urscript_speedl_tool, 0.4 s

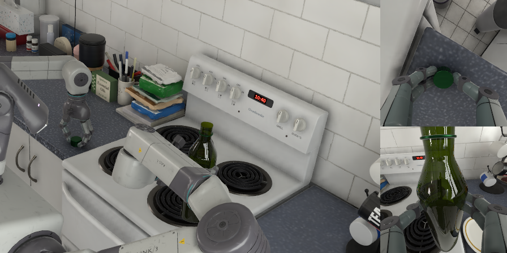R 110 743 1174, 69 31 66, 69 0 -72, 67, tips 0 -43 145, 12 41 146, -12 41 146. L -272 948 1584, 0 100 0, -94 0 33, 27, tips 0 23 145, 12 -20 146, -12 -21 146. Camera 964, 5 47 88, 99 -11 0

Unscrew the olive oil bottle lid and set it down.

speedl(in_tool([0.012, 0.193, 0.035, -0.66, -0.01, 0.22]), a=5) # right
rq_move(150) # right
set_thumb([0.000, 0.000, 0.000]) # right
set_index([0.000, 0.000, 0.000]) # right
set_middle([0.000, 0.000, 0.000]) # right
speedl(in_tool([-0.001, -0.001, 0.001, 0.00, 0.00, 0.00]), a=5) # left
rq_move(185) # left
set_thumb([0.000, 0.024, 0.003]) # left
set_index([0.000, -0.022, 0.001]) # left
set_middle([0.000, -0.024, 0.002]) # left
